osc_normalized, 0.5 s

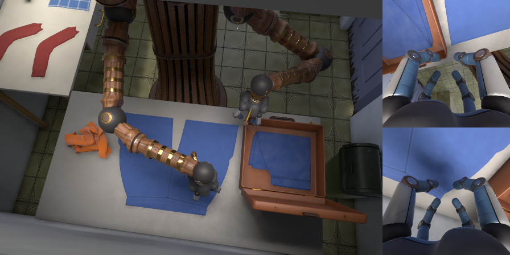R 736 87 144, -1 0 -100, 43 90 0, 56, tips 0 -39 178, 36 0 178, 0 36 178, -36 0 178. L 418 311 202, 0 0 -100, 35 -94 0, 55, tips 0 39 179, 36 0 179, 0 -36 179, -36 0 179. Base. Camera 939 64 1477, -34 -2 -94, 1 100 -2

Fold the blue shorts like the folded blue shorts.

[0.048, -0.006, -0.013, 0.005, -0.001, -0.044, 0.43, 0.000, 0.024, 0.013, 0.045, 0.000, 0.021, 0.000, 0.045, 0.021, -0.045, 0.000, 0.021, -0.001, -0.012, -0.002, 0.000, 0.000, 0.000, 0.44, 0.000, -0.018, 0.009, 0.046, 0.000, 0.019, 0.000, -0.052, 0.019, -0.052, 0.000, 0.019, 0.000, 0.000, 0.000]
